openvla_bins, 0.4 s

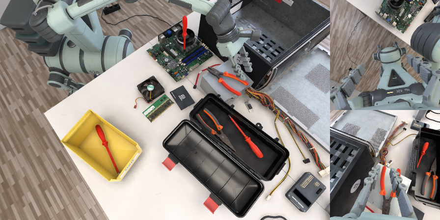R 291 -141 696, 56 58 59, -62 77 -17, 31. L -143 -562 710, 5 38 92, -9 92 -37, 116. Camera 764, -5 -38 -92

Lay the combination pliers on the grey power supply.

109 112 87 128 128 128 136 128 128 128 128 128 128 255
